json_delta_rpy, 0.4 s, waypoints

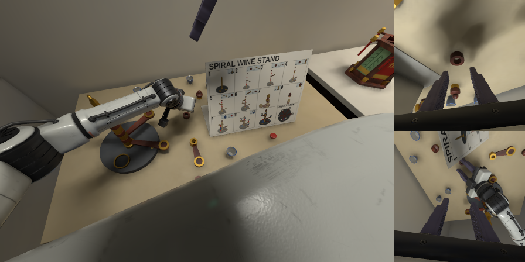R 525 -192 380, 22 38 -90, -87 50 0, 47. L 556 -149 57, 43 -34 -84, 62 79 0, 47. Base. Head -23 57. Camera 134 -27 544, 50 -21 -84, -39 -92 0

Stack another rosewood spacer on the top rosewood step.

{"right": {"position": {"x": 0.1, "y": -0.1, "z": -0.1}}, "left": {"position": {"x": -0.4, "y": -1.3, "z": -37.0}, "rotation": {"roll": 0.0, "pitch": 0.0, "yaw": -0.1}}, "base": {"forward": 0.0, "left": -0.1, "turn_left": 0.0}}
